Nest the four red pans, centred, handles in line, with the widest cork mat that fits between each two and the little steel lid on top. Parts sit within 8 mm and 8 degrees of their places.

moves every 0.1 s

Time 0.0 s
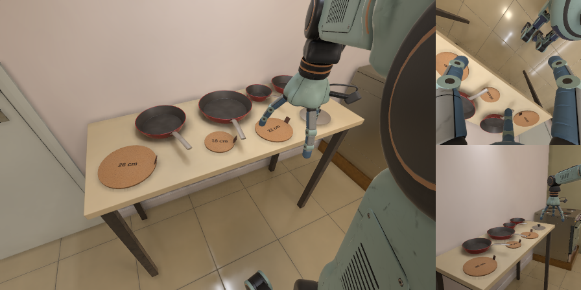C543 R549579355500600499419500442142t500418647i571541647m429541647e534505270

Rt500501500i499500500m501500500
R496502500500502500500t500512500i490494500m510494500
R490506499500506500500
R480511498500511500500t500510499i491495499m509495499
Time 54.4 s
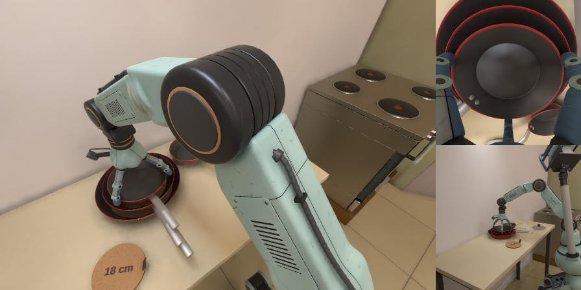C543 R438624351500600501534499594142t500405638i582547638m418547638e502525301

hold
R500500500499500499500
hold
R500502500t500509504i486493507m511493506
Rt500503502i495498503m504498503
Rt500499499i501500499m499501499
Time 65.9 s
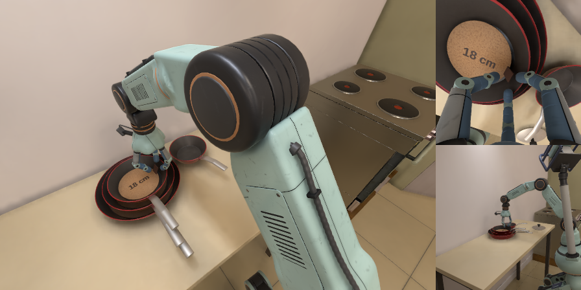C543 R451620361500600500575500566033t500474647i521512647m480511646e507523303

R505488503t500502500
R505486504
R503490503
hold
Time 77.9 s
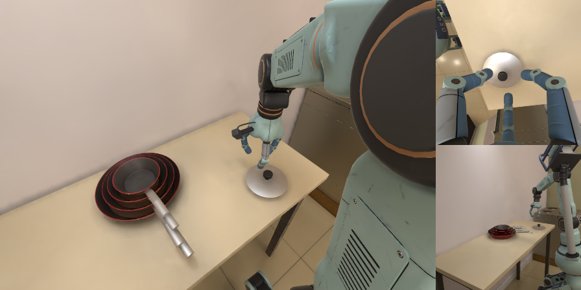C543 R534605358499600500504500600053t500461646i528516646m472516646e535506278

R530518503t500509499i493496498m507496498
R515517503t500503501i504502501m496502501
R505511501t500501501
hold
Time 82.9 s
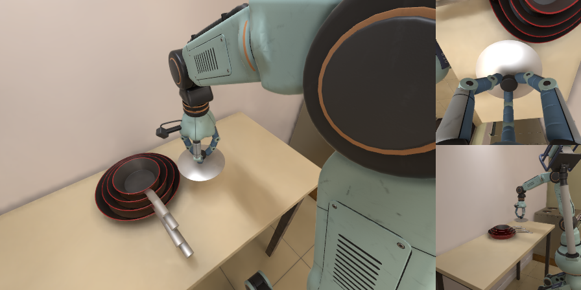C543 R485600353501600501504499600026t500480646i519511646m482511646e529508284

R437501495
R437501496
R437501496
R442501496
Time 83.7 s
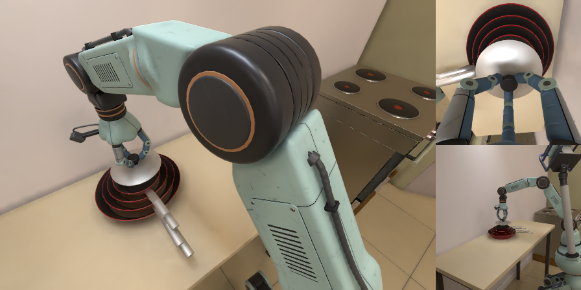C543 R440601350501600501504499600026t500480646i519511646m482511646e507520297

R494500499
R498499500500500501500i487494494m513491493
hold
hold
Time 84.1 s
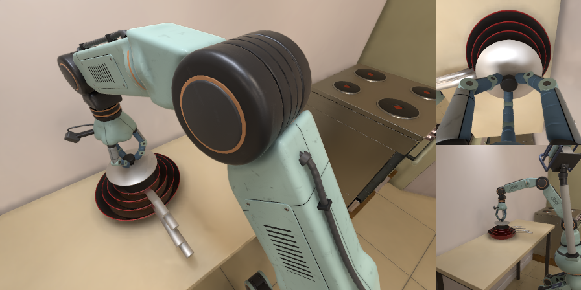C543 R438601350500600501504499600026t500480646i519511646m482510646e506521297

R501500500
hold
hold
hold
R500506500
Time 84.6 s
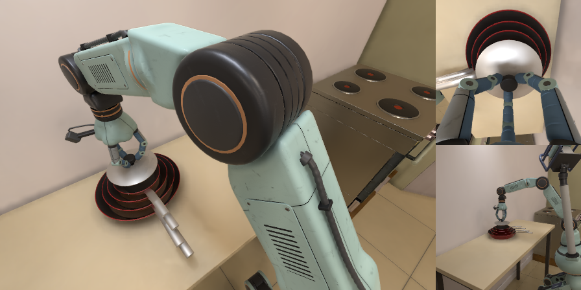C543 R438601350500600501504499600026t500480646i518511646m482510646e506521297

R501512500499500501500
R501515499
R501515499
R500513500
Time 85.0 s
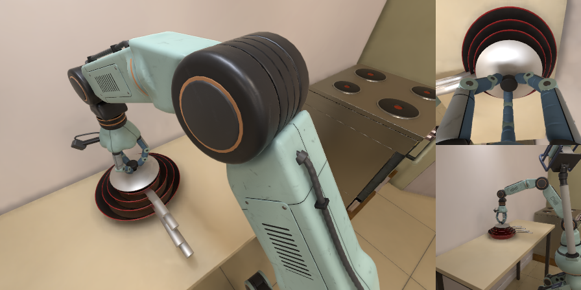C543 R439608350499600500504500600026t500480646i518511646m482510646e506521298

R500511500i488492494m514492493
R500506500
hold
hold
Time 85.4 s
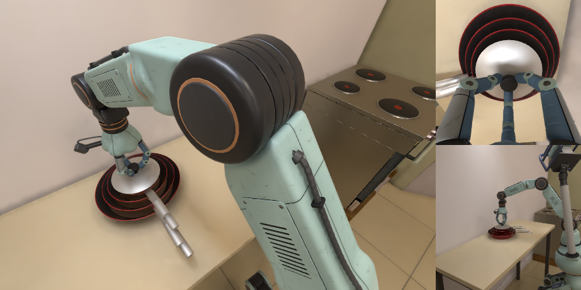C543 R439610350499600500504500600026t500480646i519511646m482510646e505522299

R500500500t500508497i490495496m510494495
Rt500503499i497498499m504498499
Rt500499500i501501500m499500500
Rt500497500i503501500m497502500
Rt500495500i504502500m496502500
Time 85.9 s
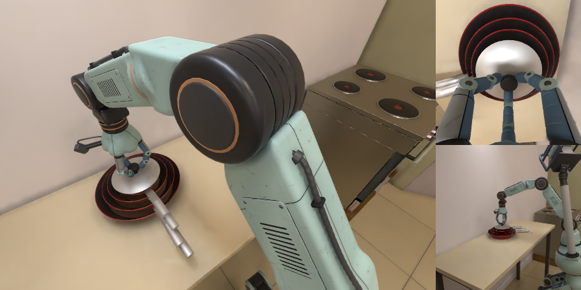C543 R439610350499600500504500600030t500478647i521512646m480511647e505522299

Rt500489500i509505500m491505500
Rt500491500i506504500
Rm495503500
hold
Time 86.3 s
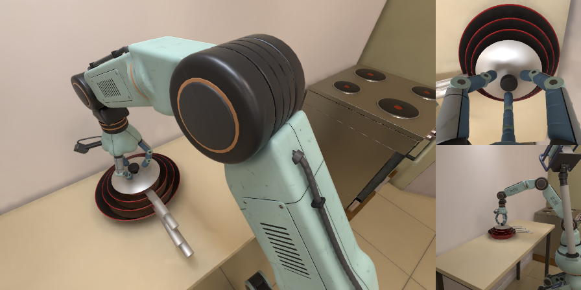C543 R439610350499600500504500600048t500468647i527516646m472516647e505522299

hold
R500499500
R500493500
R501485500
R503475500
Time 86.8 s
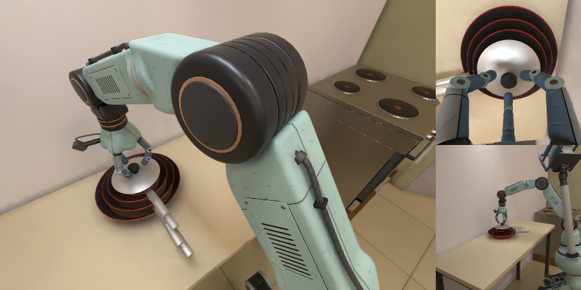C543 R439607350499600500504500600048t500468647i528516646m472516647e506521298

R508466499
R520462498
R533462498
R543469497
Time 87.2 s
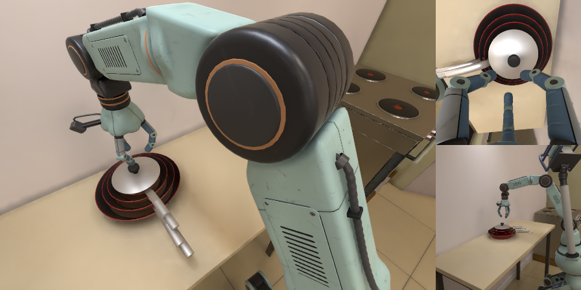C543 R445593349499600500504500600048t500468647i528516646m472516647e514516294

R547476497
R546483497
R539490498
R529494499
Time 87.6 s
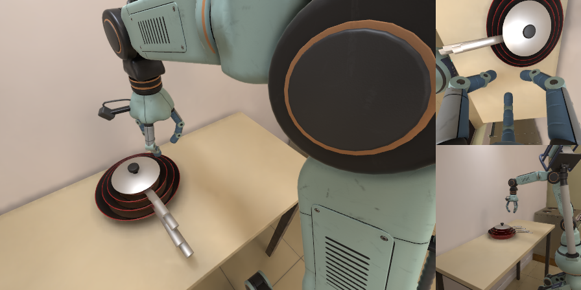C543 R466583348499600500504500600048t500468647i528516646m472516647e526509285

R518496499
R509498499
hold
hold
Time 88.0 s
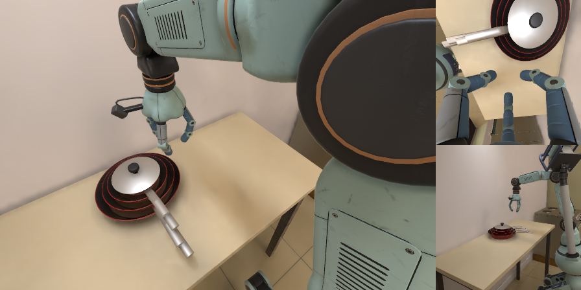C543 R471582348499600500504500600048t500468647i528516646m472516647e529508283

hold
hold
hold
hold
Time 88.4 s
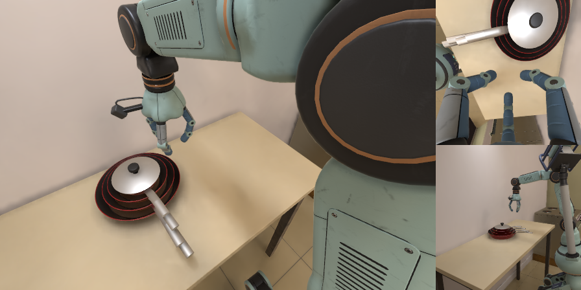C543 R471582348499600500504500600048t500468647i528516646m472516647e529508283

hold
hold
hold
hold
